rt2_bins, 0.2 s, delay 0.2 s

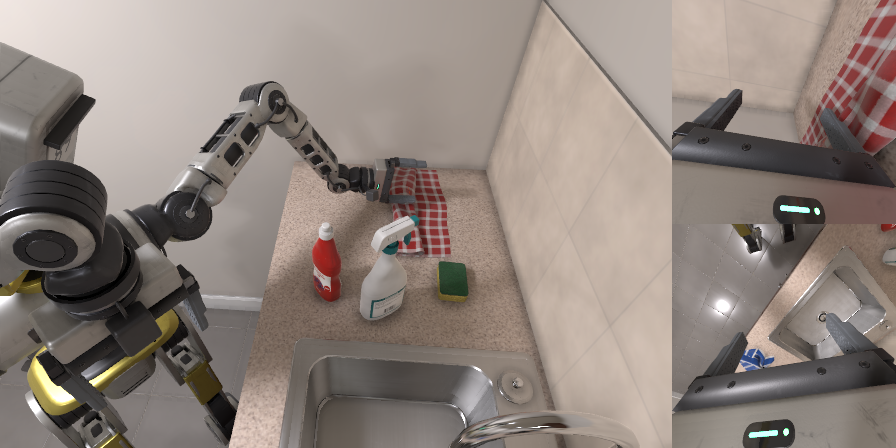R 340 37 410, 0 0 -100, 0 100 0, 110. L 205 786 111, 68 72 -10, -7 -7 -99, 110. Base. Camera 623 20 822, -47 51 -72, 73 68 0

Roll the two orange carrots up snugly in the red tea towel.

0 128 128 128 128 128 128 0 150 145 126 128 128 127 1 128 128 128
